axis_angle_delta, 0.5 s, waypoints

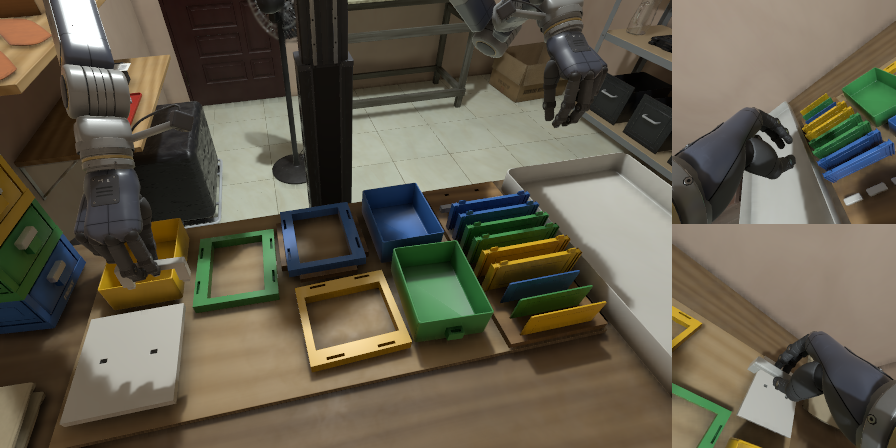R 596 -374 220, 9 0 -100, 100 0 9, 8, tips 16 35 124, 24 58 126, 7 58 125, -10 43 56, -22 42 51. L 447 345 281, 18 0 -98, -98 0 -18, 16, tips 15 -31 125, 24 -62 125, 6 -62 125, -10 -40 66, -22 -39 60. Base. Camera 980 -164 627, -70 12 -70, 19 98 -2

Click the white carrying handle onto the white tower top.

right position: 3.6 -9.1 -6.0; rotation: -0.63 0.72 0.28 0.5; gripper: 0.0; thumb: 0.3 2.3 -0.9; index: -0.2 -1.2 -0.5; middle: -0.1 -1.1 -0.5; ring: 0.0 0.0 0.0; little: 0.0 0.0 0.0
left position: 0.0 0.0 0.0; rotation: -0.96 0.28 0.00 0.1; gripper: 1.6; thumb: 0.0 0.0 -0.1; index: 0.0 0.0 0.0; middle: 0.0 0.0 0.0; ring: 0.0 0.0 0.0; little: 0.0 0.0 0.0
base: 0.0 0.0 0.0
